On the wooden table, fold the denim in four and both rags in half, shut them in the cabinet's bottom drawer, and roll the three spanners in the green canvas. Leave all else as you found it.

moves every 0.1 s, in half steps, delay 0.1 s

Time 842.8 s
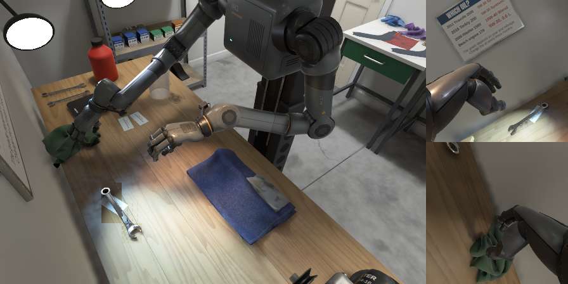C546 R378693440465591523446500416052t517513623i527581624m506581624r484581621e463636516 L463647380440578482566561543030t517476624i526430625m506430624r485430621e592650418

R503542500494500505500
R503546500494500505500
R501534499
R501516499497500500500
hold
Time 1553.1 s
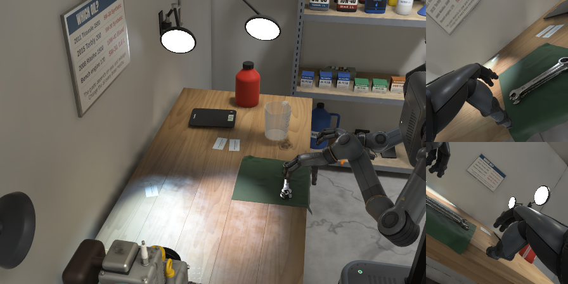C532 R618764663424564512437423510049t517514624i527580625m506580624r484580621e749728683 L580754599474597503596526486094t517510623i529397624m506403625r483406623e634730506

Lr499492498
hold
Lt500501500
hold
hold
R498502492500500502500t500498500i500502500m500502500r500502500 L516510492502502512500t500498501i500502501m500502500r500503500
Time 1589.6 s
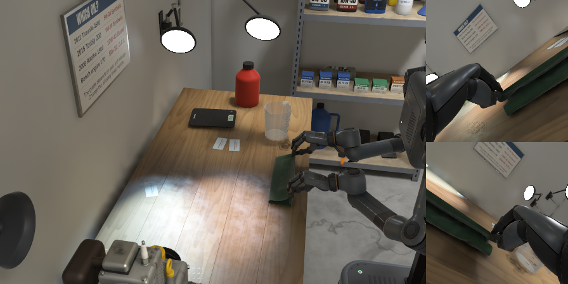C532 R589764655439578514424437517000t517545620i524557625m506556624r487551621e720752671 L575764592439578513576563485000t517454621i524442626m506445624r487451621e648730496

R520510498502500510500 L518510494502500510500e508498494
R512508500502500506500 L512506498
L502502498500500502500
hold
hold
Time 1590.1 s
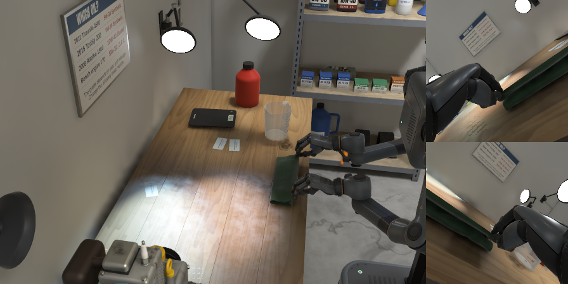C532 R592766654434574514427433515000t517545620i524557625m506556624r487551621e726750668 L579766591434574514573567485000t517454621i524442626m506445624r487451621e650730495

hold
R504502500 L504502498500500502500
R508504498500500502500 L508504498
R510504498500500504500 L510504498500500504500
R510504500500500504500 L510504498500500504500
R510504500500500504500 L510504498500500504500
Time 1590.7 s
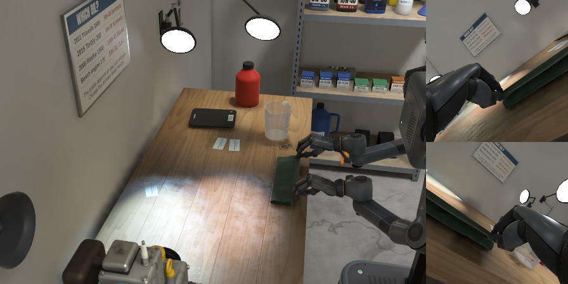C532 R593766653433573514428432515000t517545620i524557625m506556624r487551621e727750667 L580766591433573514571569485000t517454621i524442626m506445624r487451621e651730495

R508504500500500504500 L508504500
R508502500500500504500 L508504500500500504500
R510502500502500504500 L510504498502500504500
R510504498502500504500 L510502498502500504500
R510504498500502506500 L510502498500500504500
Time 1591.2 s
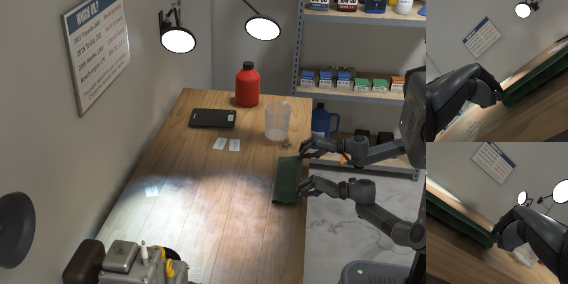C532 R596767653431571515431429514000t517545620i524556625m506556624r487551621e730748669 L583767591430570515569571486000t517454621i524442626m506445624r487451621e653731494

R510502498 L510504498500500504500
R510502498500500504500 L510504498500500504500
R510504498 L510504498500500504500
R510504500502500504500 L510504500
R506502500 L506502500500500502500
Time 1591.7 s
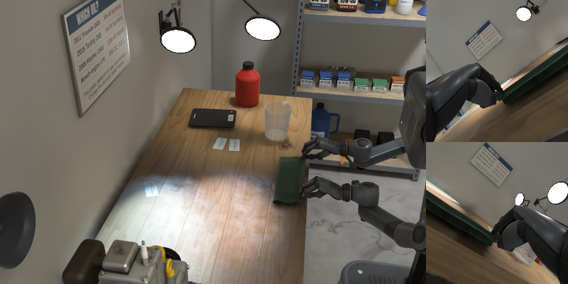C532 R599768652428568515434427515000t517545620i524556625m506556624r487551621e732746672 L585768590428568515566574486000t517454621i524442626m506445624r487451621e654731494

hold
hold
hold
R502500500 L502500498
R504502500498500498500 L506502498500500498500
R506502498 L506502498
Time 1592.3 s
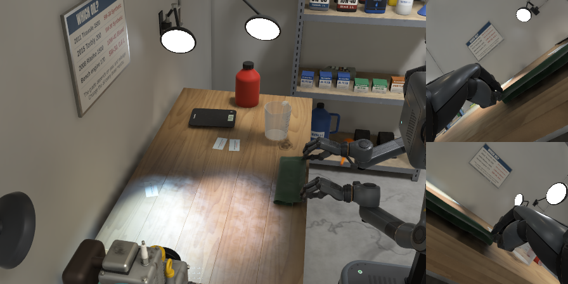C532 R599768652428567516434426514000t517545620i524556625m506556624r487551621e732746673 L586768590427567515566574486000t517453621i524442626m506445624r487451621e654731494

R506502498500500498500 L506502498
R506502498 L506502498500502498500
R506502500500500498500 L506502498
R506502500 L506502498500500498500
R506500498 L506502498
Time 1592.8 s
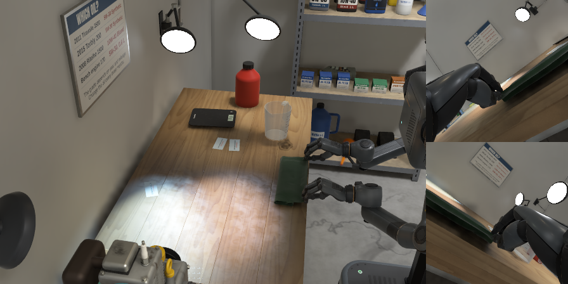C532 R601769651429569515433427515000t517545620i524556625m506556624r487551621e733745672 L588769590429568516567573485000t517453621i524442626m506445624r487451621e655730493

R506500498500500498500 L506500498500500498500
R506502500 L506500498
hold
hold
hold
